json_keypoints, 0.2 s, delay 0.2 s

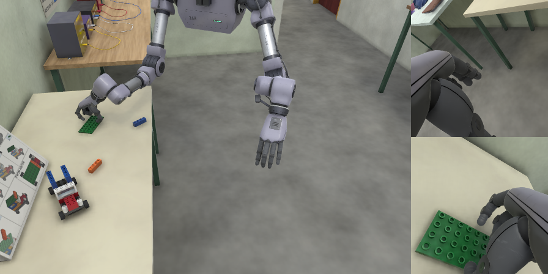R 544 -377 24, 0 -2 -100, 7 -100 2, 35, tips 16 12 113, 24 81 115, 5 44 74, -11 40 66, -27 38 59. L 592 425 134, 0 0 -100, -100 0 0, 96, tips 15 12 123, 26 -105 124, 5 -106 125, -16 -106 122, -40 -102 103. Base. Camera 1418 541 846, -72 -30 -62, -38 93 0
{"right": {"points": [543.4, -375.3, 144.0, 541.8, -349.8, 23.5, 545.5, -405.2, 24.5], "thumb": [15.5, 11.6, 113.3], "index": [23.9, 80.7, 114.9], "middle": [5.0, 43.6, 74.2], "ring": [-11.3, 40.2, 66.0], "little": [-27.1, 37.8, 59.4]}, "left": {"points": [592.3, 424.7, 253.9, 534.3, 424.8, 133.9, 650.3, 424.7, 133.9], "thumb": [15.0, 12.0, 123.1], "index": [25.9, -105.4, 124.4], "middle": [5.0, -106.2, 125.3], "ring": [-16.1, -106.3, 121.7], "little": [-39.7, -102.0, 103.2]}, "base": [0.0, 0.0, 0.000]}

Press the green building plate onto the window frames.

{"right": {"points": [542.9, -375.9, 124.2, 541.2, -350.5, 3.8, 544.9, -405.5, 4.8], "thumb": [15.4, 12.0, 113.3], "index": [24.0, 80.8, 114.9], "ring": [-11.4, 40.2, 65.8], "little": [-27.1, 37.8, 59.7]}, "base": [0.1, 0.1, 0.000]}
